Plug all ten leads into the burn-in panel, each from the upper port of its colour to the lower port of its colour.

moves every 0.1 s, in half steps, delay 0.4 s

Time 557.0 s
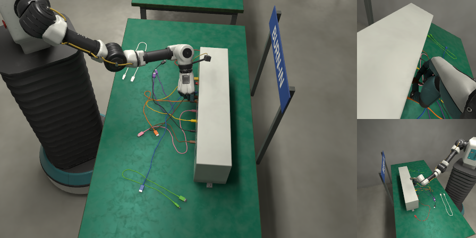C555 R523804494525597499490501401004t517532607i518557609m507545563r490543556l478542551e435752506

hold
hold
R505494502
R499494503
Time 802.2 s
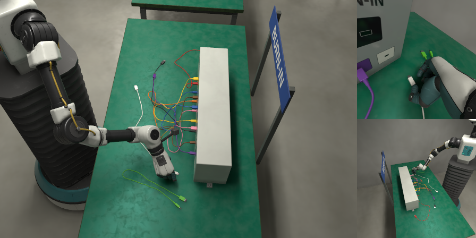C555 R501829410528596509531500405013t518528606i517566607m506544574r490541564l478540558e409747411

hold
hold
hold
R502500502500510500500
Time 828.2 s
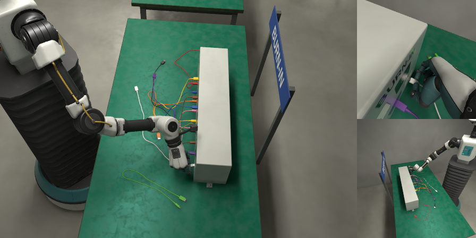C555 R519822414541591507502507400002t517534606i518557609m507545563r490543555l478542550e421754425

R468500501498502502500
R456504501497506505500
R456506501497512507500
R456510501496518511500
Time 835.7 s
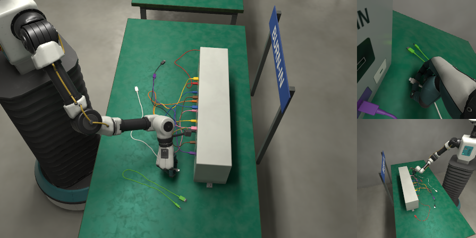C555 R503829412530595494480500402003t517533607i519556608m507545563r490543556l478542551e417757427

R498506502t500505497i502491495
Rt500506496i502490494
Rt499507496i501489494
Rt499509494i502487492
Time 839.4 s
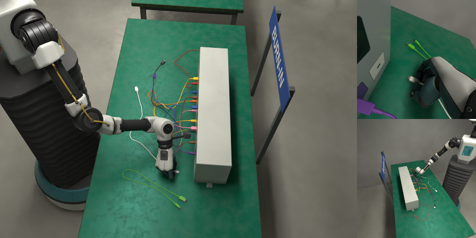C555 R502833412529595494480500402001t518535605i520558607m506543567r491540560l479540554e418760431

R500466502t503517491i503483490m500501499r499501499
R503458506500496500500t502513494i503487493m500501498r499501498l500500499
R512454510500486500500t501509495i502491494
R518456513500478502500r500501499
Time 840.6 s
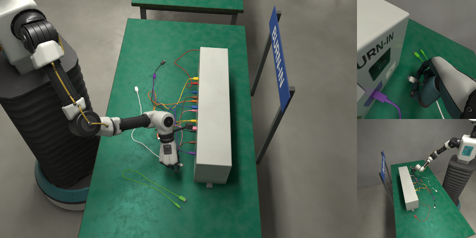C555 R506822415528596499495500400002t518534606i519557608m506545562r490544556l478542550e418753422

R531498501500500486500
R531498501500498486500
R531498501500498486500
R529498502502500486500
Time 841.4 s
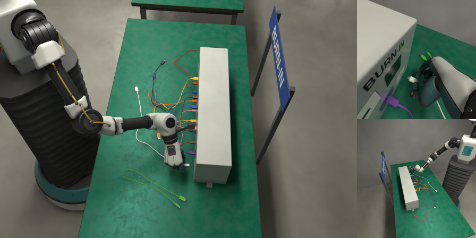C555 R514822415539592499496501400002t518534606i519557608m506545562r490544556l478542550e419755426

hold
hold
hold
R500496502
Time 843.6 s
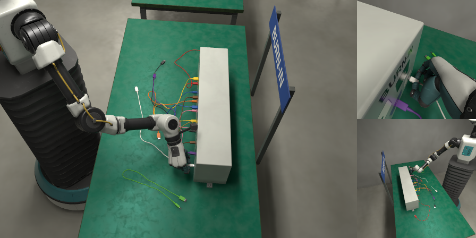C555 R518822415543590502496504400002t519535606i519557608m506545563r490544556l478542550e421756428

R502498502502498502500
R502498502504498501500i502491495
R502496500500500500500
R500494502494502499500
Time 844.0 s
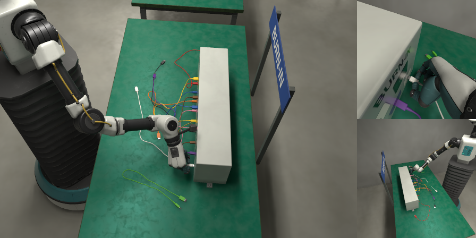C555 R518822415543590505496508400002t519535606i519557608m506545562r490544556l478542550e420754425

Rt501511494i502490494m500500501
R503496504t502513493i502488492
Rt502515492i502486491
Rt502517491i502485490
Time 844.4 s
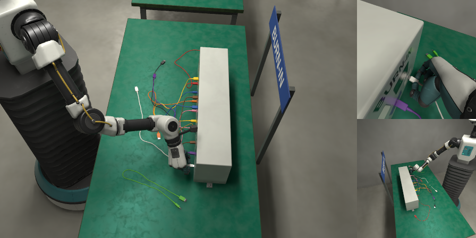C555 R518822415543590507497509400002t519534606i519557608m506545562r490543555l478542550e421754425

Rt503519489i504483489
Rt502520488i504482488
Rt502521487i504482487
hold
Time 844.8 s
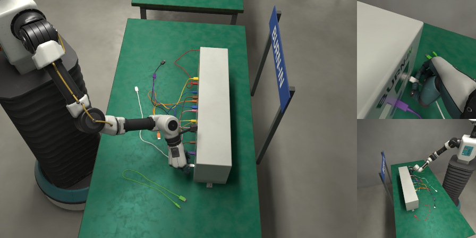C555 R518822415543590504496507400002t518534606i518557608m506545562r490543555l478542550e421755427

hold
hold
hold
R500496502500498500500
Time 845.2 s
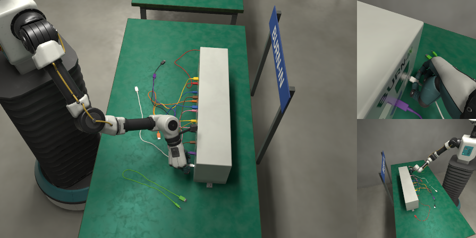C555 R518822415543590504496507400002t519534607i519557608m506545562r490543555l478542550e421755427

R500496502500494500500
R500496502504494501500
R500496502507496503500
R502496502500498502500t502517490i503485490
R502496502494500501500
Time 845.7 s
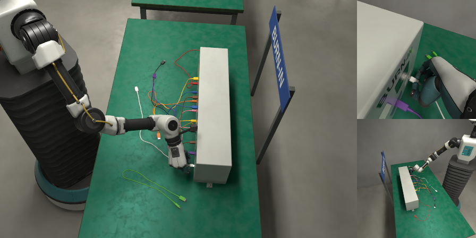C555 R518822415543590504496507400002t518535607i519557608m506545562r490543555l478542550e421755427

R500496502492500499500t502519488i503483488
Rt503521486i504482487
hold
hold
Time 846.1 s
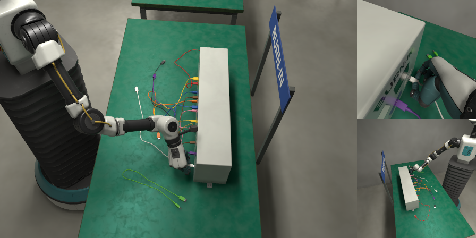C555 R518822415542590508499509400002t518535607i519557608m506545562r490543555l478542550e421754425

hold
R502494502501500506500
R502494502502498510500
R502492502504496512500
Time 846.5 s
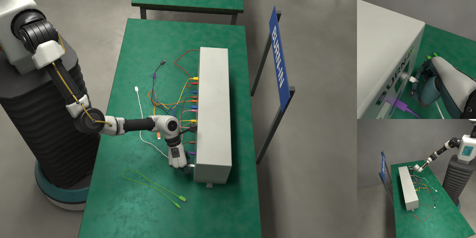C555 R518822414542590505499505400002t518535607i519557608m506545562r490543555l478542550e421755426

R504492499506496511500
R504492499500496510500
R504492501491498509500
R505492503496500511500
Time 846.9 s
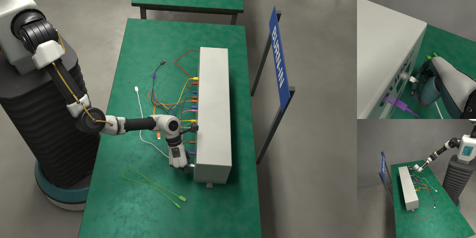C555 R518822414539592505500506400002t519535607i519557608m506545562r490543555l478542550e422754427

R505494503504502510500
R504494501503502506500
R504494501496500503500
R505494503494498501500
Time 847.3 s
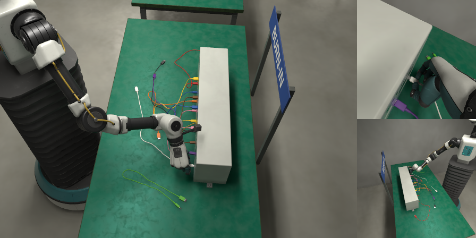C555 R518822414532594506502506400002t518535607i519557608m506545562r490543555l478542550e424754427

hold
hold
R505492503501500504500
R507492503501500508500
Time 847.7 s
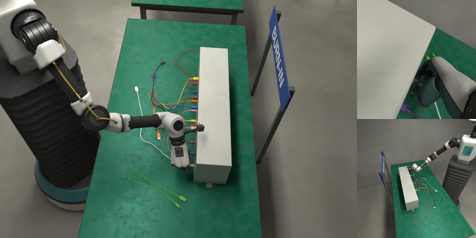C555 R518821414528596506500506400002t518535607i519557608m506545562r490543555l478542550e426753429

R506492501507496505500
R506494499510492496500
R504496501504494489500
R505498503496502486500
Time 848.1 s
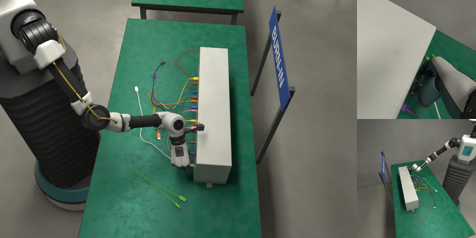C555 R518821414528596505501505400002t518535607i519557608m506545562r490543555l478542550e426754430

R505496507487510494500
R507494509484514502500
R507492507495506509500
R507492503509498509500
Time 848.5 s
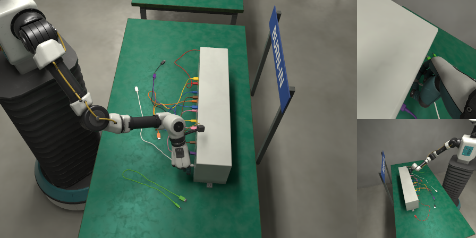C555 R518821414527596510504509400002t518535607i518557608m506545562r490543555l478542550e425752427

R506492499510494502500
R506494501505496495500
hold
R505494503499498496500
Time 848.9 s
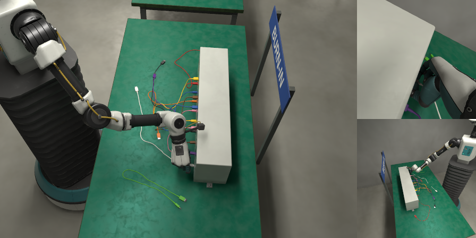C555 R518821415527596501498502400002t518535607i518557608m506545562r490543555l478542550e427755432

hold
hold
R506494501510500498500
R506494501522500499500
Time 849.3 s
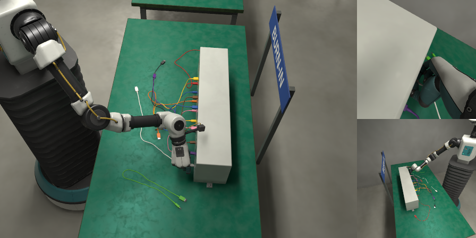C555 R518821414527596507500507400002t518535607i518557608m506545562r490543555l478542550e426753429

R506494501518500499500
hold
hold
R507494503488500500500
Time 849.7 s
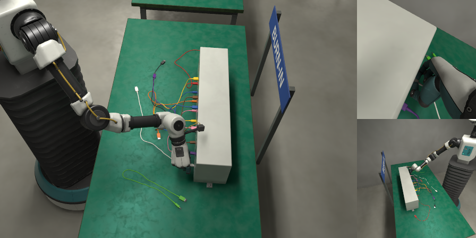C555 R518821415528596509501509400002t518535607i518557608m506545562r490543555l478542550e426753428

R505494503476500500500
R505494505470498501500
R505494505470498503500
R505494505480500501500
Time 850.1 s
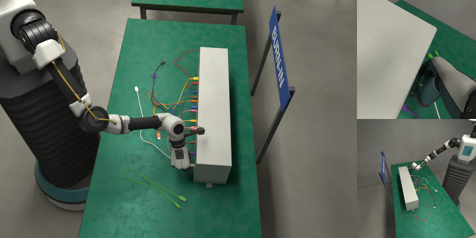C555 R518821415528594517501517401002t518535607i518557608m506545562r490543555l478542550e426750425

hold
hold
hold
R507492503509500507500
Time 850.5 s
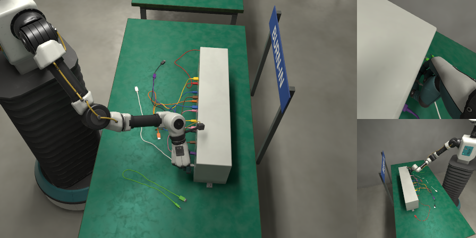C555 R518821414527596500501500400002t518535607i518557608m506545562r490543555l478542550e426755432

R506490501518498513500
R506492499519492507500
R506496499511488494500
R504498501502494484500
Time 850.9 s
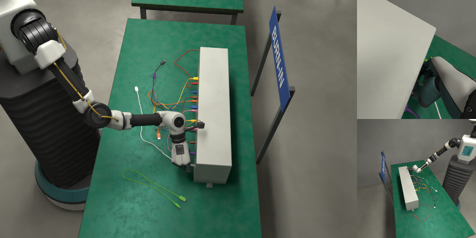C555 R518821414527596496501496400002t518535607i518557608m506545562r490543555l478542550e426756434

R505498503497504478500
R505498507498516488500
R505494509504520501500
R507490507502510514500
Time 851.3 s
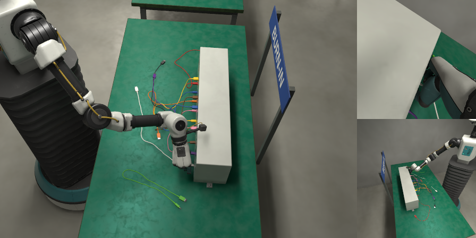C555 R518821414524597508505507400002t518535607i518557608m506545562r490543555l478542550e427753429

R507490503499496518500
R506492501497492509500
R506494501502494498500
R504494501501496494500
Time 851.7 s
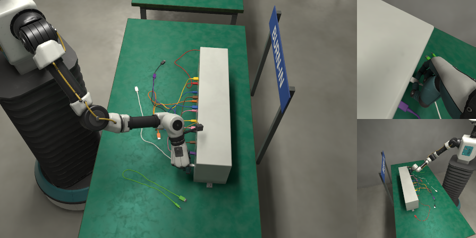C555 R519821415531595505497506400002t518535607i518557608m506545562r490543555l478542550e426754430

hold
hold
R505496503499500494500
R505496503500500488500
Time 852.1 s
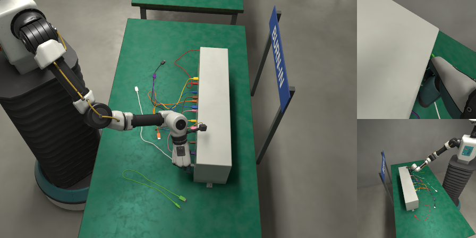C555 R519821414525597506499506400002t518535607i518557608m506545562r490543555l478542550e427753431

R505498503500500486500
R504498501500500488500
R505496503499498492500
hold
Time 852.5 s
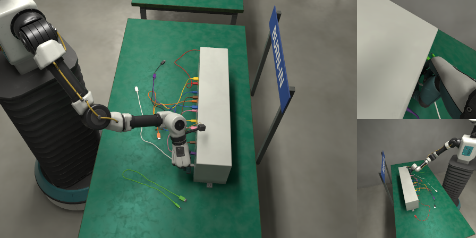C555 R519821414527596506500506400002t518535607i518557608m506545562r490543555l478542550e426753430

R505494503500500498500
hold
hold
R506494501501498506500
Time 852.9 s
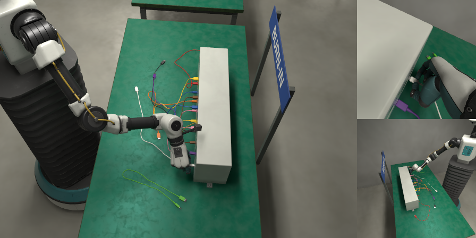C555 R519822414534594506501506400002t518535607i518557608m506545562r490543555l478542550e424754427

R506492501502496512500
R507490503504498514500
R507490503504502512500
R507492505497504507500
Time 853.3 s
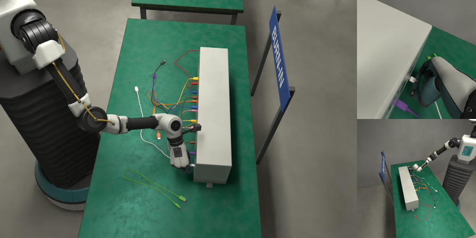C555 R519822414535593506501506400002t518535607i518557608m506545562r490543555l478542550e423754427

R507494507488504500500
R507496505493500497500
R507494503502498498500
hold
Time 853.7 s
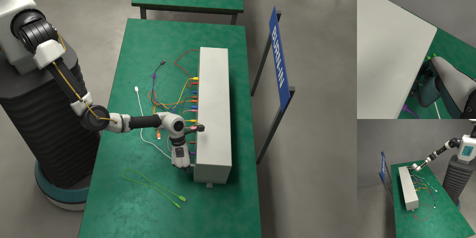C555 R519821414527596509501509400002t518535607i518557608m506545562r490543555l478542550e426753428

R507494503502498500500
R507494503
hold
hold
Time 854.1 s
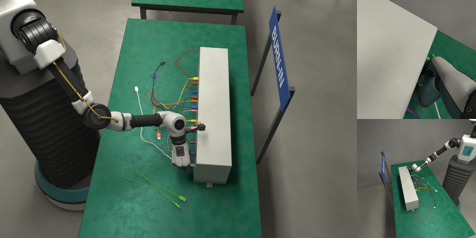C555 R519821414527596505500505400002t518535607i518557608m506545562r490543555l478542550e427754430

R504494501
R500496502t502516490i503486492
Rt501506497i501495498
R500496502t500499500i500501500
Rt500496501i500503500
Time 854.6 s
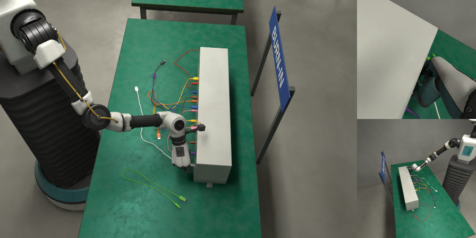C555 R519821414527596506501506400002t518535607i518557608m506545562r490543555l478542550e427753430

Rt500494501i499505500
Rt500495500i499506499m500499505r500498504l501498502
Rt500498499m500498507r500499503l501498505
Ri500502500m500499508r500498507
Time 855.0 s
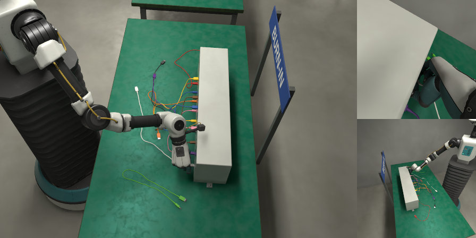C555 R519821414527596506501506400002t518534607i518558608m506545562r490543555l478542550e426753429

R496496501m500500506r500499503l500499506
R490498502496504499500m500500505r500497504
R482498503491508495500r500498503l500500504
R479498505491508493500r500499503
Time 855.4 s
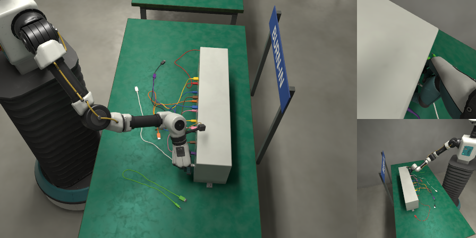C555 R519821414527596506501506400010t518529607i518564607m506543568r490542558l479540553e426753429

R482498503491508495500
Rr500501501
R496498501498502498500r500501501
Rr500501501
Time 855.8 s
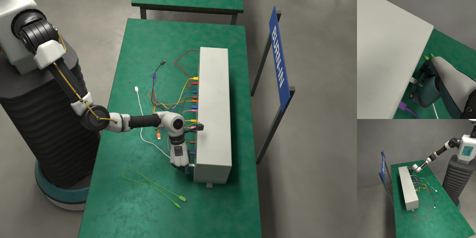C555 R517821414529596502498503400010t518529606i518564608m506543574r490539564l478539559e425754429

R498496502
hold
R498496502500504500500
R498500502500508500500
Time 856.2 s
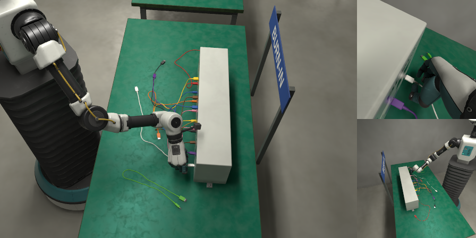C555 R515822414531595498495500400010t518529606i518564608m506543574r490540565l478539560e423755430

R498500502500510500500
R499500504500510500500
R498498502500508500500
hold
hold
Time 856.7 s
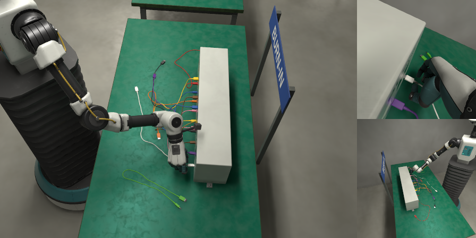C555 R515822414531595498493500400010t518529606i518564608m506543574r490540566l478539560e424756431

hold
Rt499505500i500495500
hold
Ri501495500
Rt500502500i501494500
hold
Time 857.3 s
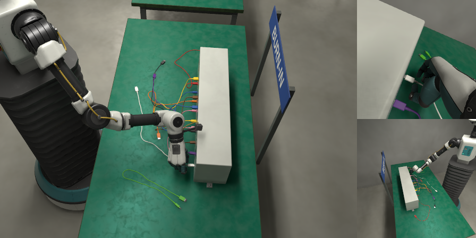C555 R515822415531595496487500401010t518529606i518564608m506543574r490540566l478539560e425756433

Rt500497500i500494500
Rt500498500
Rt501504498i501495497m500500499r500500499l501500499
Rt502513494i503489493m500500497r500500497l501500498
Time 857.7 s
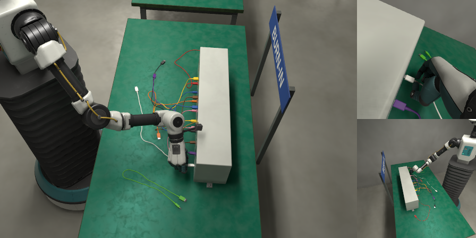C555 R515822415531595496487500401002t517534607i518559608m506543574r490540566l478539560e425756433

Rt503520489i504484488m500500497l501500497
Rt502515492i503487491m500500497r500500497
Rm500500497r500500497l500500498
Rm500500497r500500497l500500498
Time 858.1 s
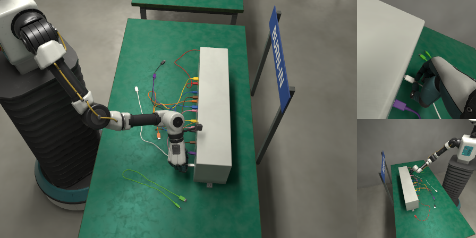C555 R515822415531595496487500401000t517534606i519553608m506543574r490540566l479540559e425756433

Rt502517490i503485490m500500497r500500497l500500498
Rt502519489i504484488m500500497r500500497l501501498
Rt503520487i504482486m500500497l500501498
Rm500500497r500501498l500501498
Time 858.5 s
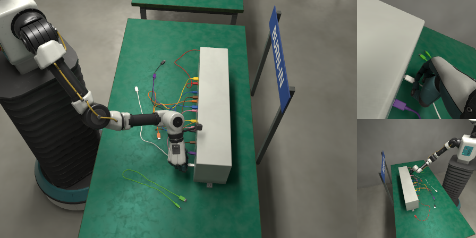C555 R515822415531595496487500401000t518536606i519552607m507543569r490540561l479540556e425756433

Rt503521486i505481485l500500498
R500496502500502502500m500501498r500501498l500501498
R502494502501502506500
R504492501501500506500
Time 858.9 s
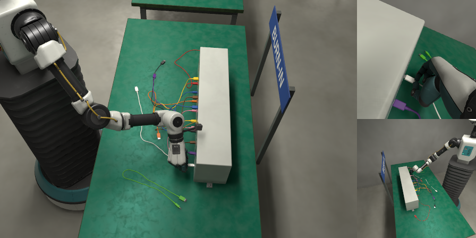C555 R515822415531595496488500401000t518537606i519552608m507543566r490540559l479540554e425756433

R506490499501500506500m500501499r499502499
R508490499
R508490501500500502500
hold
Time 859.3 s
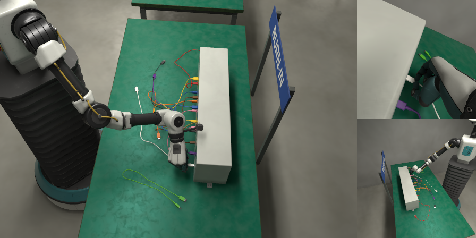C555 R515822415528596496487500401000t518537607i519552608m507544563r491541556l478542551e426756434

hold
hold
hold
hold
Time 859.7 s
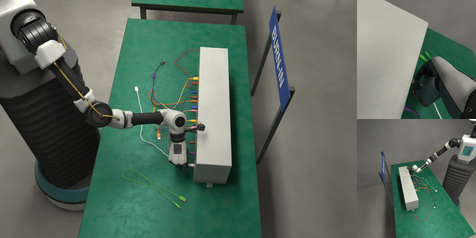C555 R515822414526597497487500401000t517538606i519552609m507545562r490543556l478542551e427756435

hold
hold
hold
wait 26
R507490503501502504500
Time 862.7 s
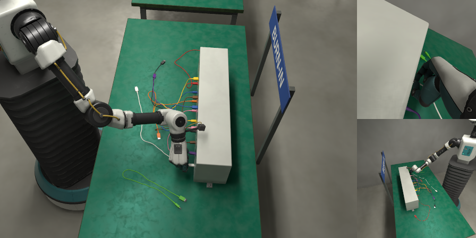C555 R516822415526597497487500401000t517537606i519552609m507545562r490543556l478542551e428756435

R507488503501502506500
R507490505506506499500
R509494505507506493500
R509494503501502492500
R508494501491494493500
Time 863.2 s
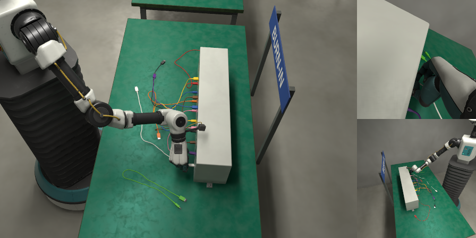C555 R516822414525597497487500401000t517538606i519552609m507545562r490543556l478542551e428756435

R510492500488490498500
R510490500490492504500
R510488502499498506500
R511490504505504503500
